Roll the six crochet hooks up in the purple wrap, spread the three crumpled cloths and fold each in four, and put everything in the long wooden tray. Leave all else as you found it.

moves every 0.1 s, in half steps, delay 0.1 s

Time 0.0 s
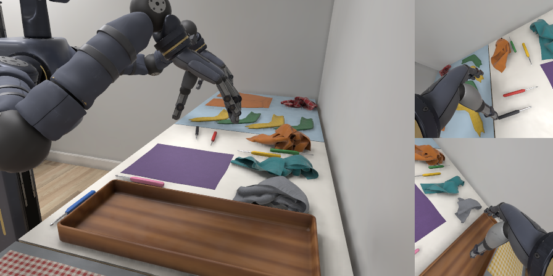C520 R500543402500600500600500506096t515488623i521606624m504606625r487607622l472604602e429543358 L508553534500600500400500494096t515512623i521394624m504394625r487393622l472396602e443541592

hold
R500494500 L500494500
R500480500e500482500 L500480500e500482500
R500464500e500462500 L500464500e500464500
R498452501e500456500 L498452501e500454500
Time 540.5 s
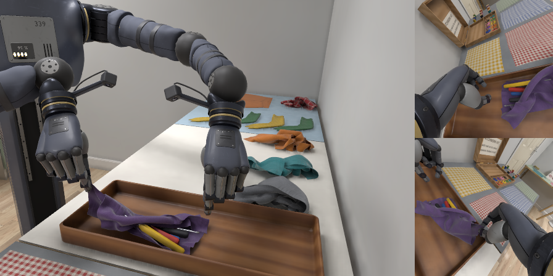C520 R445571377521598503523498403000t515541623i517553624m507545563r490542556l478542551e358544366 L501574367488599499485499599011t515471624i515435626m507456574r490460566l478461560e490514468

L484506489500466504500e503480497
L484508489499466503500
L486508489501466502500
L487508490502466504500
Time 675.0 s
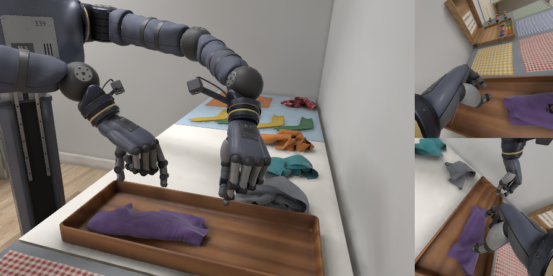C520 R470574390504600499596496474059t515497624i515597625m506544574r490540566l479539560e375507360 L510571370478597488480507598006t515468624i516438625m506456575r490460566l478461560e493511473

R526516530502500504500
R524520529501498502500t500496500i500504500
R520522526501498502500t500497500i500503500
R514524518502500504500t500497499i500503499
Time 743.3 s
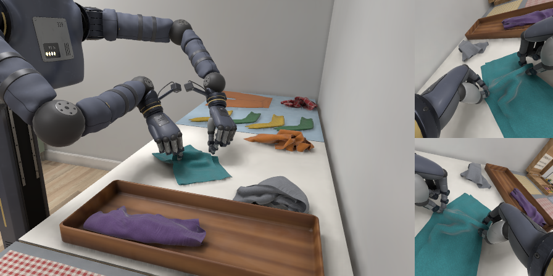C520 R481590455521597512554499416000t516540623i518555624m506545563r490543556l478542551e427548396 L507590470479597487450501587000t515459625i516445626m507456574r490459566l479461560e475506561

Lt501491497i502509497m500500499r500500499l500500499
Lt502484494i503515494m500500497r500500497l500500497
Lt501487495i502512495l501500497
Lt501492498i501507498m500500497l501500498
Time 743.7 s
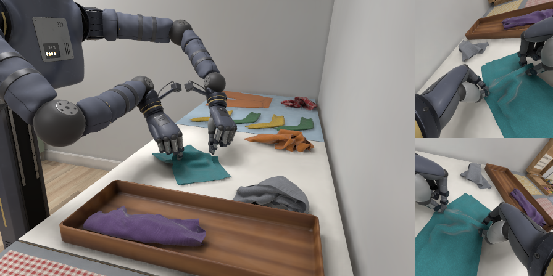C520 R481590455521597512554499416000t516540623i516555624m506545563r490543556l478542551e427548396 L507590470479597487451501587000t515457624i517448626m507456573r490459564l479461558e475506560

L500502500t501497499i500503499m500500499l501500500
L500504500t500502499i500499499m500500502r500500502l500500502
L500504500t500514500i498488500m500500503
L500504500t500505500i499496500r500500502
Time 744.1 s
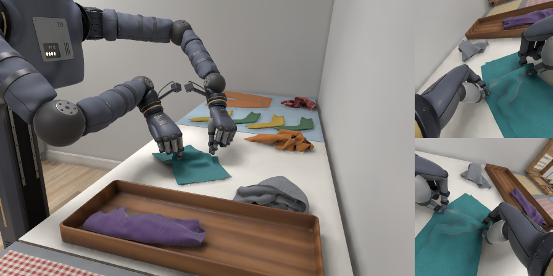C520 R481590455521597512554499416000t516540623i516555624m506545563r490543556l478542551e427548396 L507590470479597487451501587000t515461624i517445625m507456573r490460565l479461558e475506560

L500504500t500511500i499490500r500500502l500500501
L499506498t500504500i499497500
L497510499t500512500i499489500
L497514499t500503500i499497500
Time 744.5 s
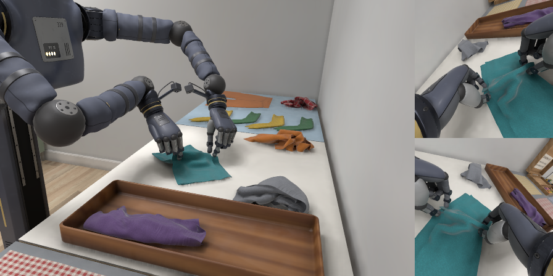C520 R481590455521597512554499416000t516540623i516555624m506545563r490543556l478542551e427548396 L507592470479597487450501587010t515471624i515436626m507456574r490460566l479461559e475507560

L497516499t500509500i500491500
L497516497t500501500i500498500
L497518497t500507500i500493500
L497516499
